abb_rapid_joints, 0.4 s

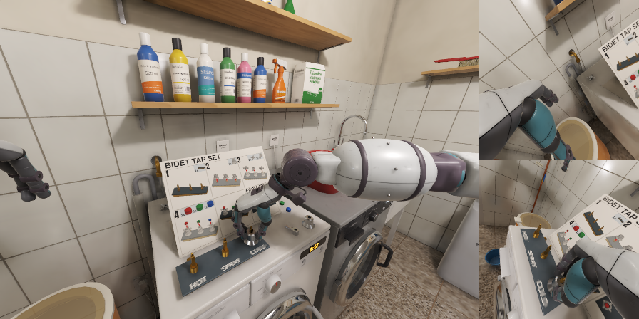R joints 152 75 -113 128 95 -51 3, 602 -239 64, -1 1 -100, 65 76 0, 22, tips 20 35 153, 31 78 154, 6 78 154. L joints 133 60 -65 125 -102 97 -119, 642 222 263, 0 0 -100, -100 0 0, 119, tips 22 14 152, 30 -130 154, 6 -130 154. Torso joints 291. Base. Head -25 18. Camera 259 -40 434, 86 -40 -31, -42 -91 0
T_ROB_R: MoveAbsJ [151.6,74.9,-113.5,128.0,95.4,-50.6,2.6], vmax, fine, tool0;
T_ROB_R: g_MoveTo 21.8;
T_ROB_R: Set_thumb [19.7,35.4,153.3];
T_ROB_R: Set_index [30.7,77.7,154.5];
T_ROB_R: Set_middle [5.9,77.6,153.6];
T_ROB_L: MoveAbsJ [133.3,60.1,-65.1,124.7,-102.2,97.2,-119.2], vmax, fine, tool0;
T_ROB_L: g_MoveTo 119.0;
T_ROB_L: Set_thumb [21.5,13.6,151.9];
T_ROB_L: Set_index [29.9,-129.6,153.6];
T_ROB_L: Set_middle [5.8,-130.1,154.5];
Set_torso [291.0];
Set_base [0.0,0.0,0.0];
Set_head [-25.0,18.4];

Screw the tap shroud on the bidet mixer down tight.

T_ROB_R: MoveAbsJ [147.7,73.5,-108.4,135.8,68.2,-62.7,52.1], vmax, fine, tool0;
T_ROB_R: g_MoveTo 7.0;
T_ROB_R: Set_thumb [25.7,60.4,145.3];
T_ROB_R: Set_index [29.5,64.3,150.3];
T_ROB_R: Set_middle [6.3,73.2,152.1];
T_ROB_L: MoveAbsJ [133.3,60.0,-65.1,124.6,-102.2,97.2,-119.3], vmax, fine, tool0;
